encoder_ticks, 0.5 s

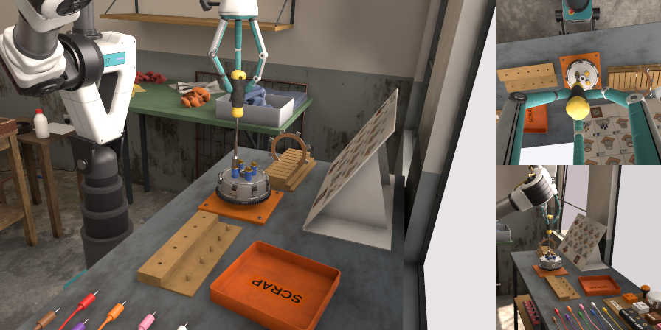R joints 127 30 -83 110 123 -100 28, 473 -29 298, 2 1 -100, 55 84 2, 26, tips 0 -20 199, 14 10 197, -18 11 199. Torso joints 290. Base. Camera 848 -803 482, -37 84 -40, 91 42 4
3490,2388,1102,3300,3446,913,2368,26,0,-20,199,14,10,197,-18,11,199,290,0,0,2048

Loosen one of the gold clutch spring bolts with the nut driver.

3434,2389,1165,3292,3433,868,1520,11,-1,-1,194,0,2,192,9,-9,186,291,0,0,2048
